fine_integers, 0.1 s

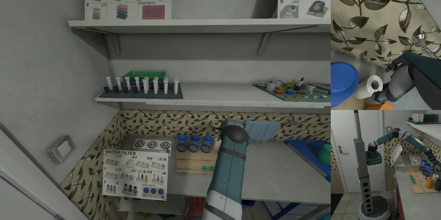R 588 -495 164, -1 0 -100, 72 -70 -1, 42, tips 15 8 124, 15 86 126, 6 44 74. Base. Camera 27 148 847, 83 -23 -50, -27 -96 0
58753,-49533,16352,-28887,-12174,58,4176,1540,780,12441,1526,8555,12552,626,4358,7384,0,0,0

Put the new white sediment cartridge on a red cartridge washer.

58643,-49705,15834,-28942,-12179,79,4176,1535,776,12441,1529,8601,12552,628,4359,7371,4,-1,-1
